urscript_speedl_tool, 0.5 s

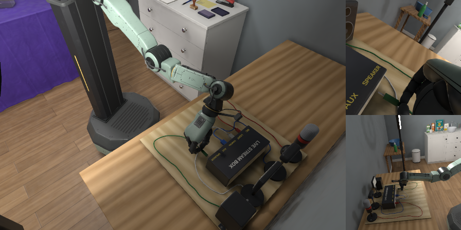R 115 776 464, 7 99 -10, -79 0 -62, 0, tips 22 44 129, 25 62 131, 8 55 75, -13 52 67. Camera 1577, 1 77 64, 100 -1 0

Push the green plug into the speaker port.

speedl(in_tool([0.010, 0.000, -0.004, 0.02, 0.01, -0.11]), a=5)
rq_move(255)
set_thumb([0.000, 0.000, 0.000])
set_index([0.000, 0.000, 0.000])
set_middle([0.000, 0.000, 0.000])
set_ring([0.000, 0.000, 0.000])
